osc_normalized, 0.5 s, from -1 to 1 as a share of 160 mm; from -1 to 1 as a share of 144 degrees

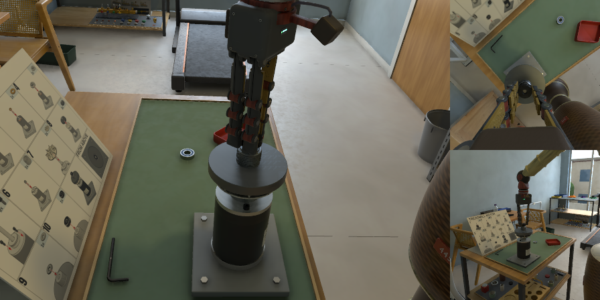R 598 -97 273, 1 0 -100, -77 -64 0, 32. Base. Camera 790 340 568, -27 -77 -57, -95 29 6

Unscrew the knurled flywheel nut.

[0.000, 0.002, 0.003, -0.001, -0.001, 0.448, 1.00, 0.000, 0.000, 0.000]
